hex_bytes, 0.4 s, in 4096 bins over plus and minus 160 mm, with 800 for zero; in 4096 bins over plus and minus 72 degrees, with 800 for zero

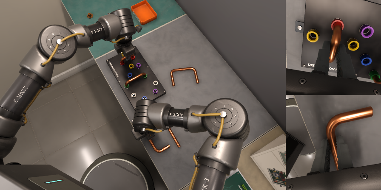R -1 881 137, 0 100 0, 86 0 50, 13. L -91 823 496, -1 100 0, 51 1 -86, 13. Base. Camera 1745, -2 94 34, 100 2 0

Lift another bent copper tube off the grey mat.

7FF8037FA800800800FFF800803867800800800FFF800800800
